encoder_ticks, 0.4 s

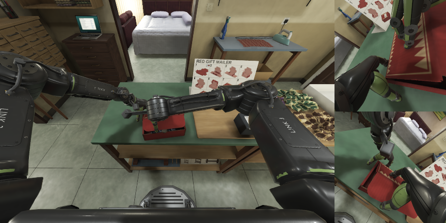R joints 87 11 -95 110 50 -88 94, 424 57 952, -3 -1 -100, 99 12 -3, 90, tips 15 -2 124, 24 103 125, 6 104 125, -10 40 66, -22 39 60. L joints 107 26 -145 85 -38 16 152, 538 134 863, -11 1 -99, -67 74 8, 96, tips 15 10 123, 23 -104 125, 6 -104 125, -10 -40 66, -22 -40 59. Torso joints 436. Base. Head 0 49. Camera 101 1 1402, 66 0 -75, 0 -100 0
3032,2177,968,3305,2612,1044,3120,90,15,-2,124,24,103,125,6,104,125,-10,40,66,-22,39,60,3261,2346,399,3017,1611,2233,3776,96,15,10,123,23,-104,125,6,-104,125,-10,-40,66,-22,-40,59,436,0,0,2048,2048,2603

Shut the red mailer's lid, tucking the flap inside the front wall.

3033,2175,961,3292,2608,1055,3116,75,15,5,125,24,96,127,6,97,126,-10,41,64,-21,39,58,3256,2345,400,3015,1610,2231,3774,96,15,10,123,24,-104,125,6,-104,125,-10,-40,66,-21,-40,59,439,0,0,2048,2048,2603
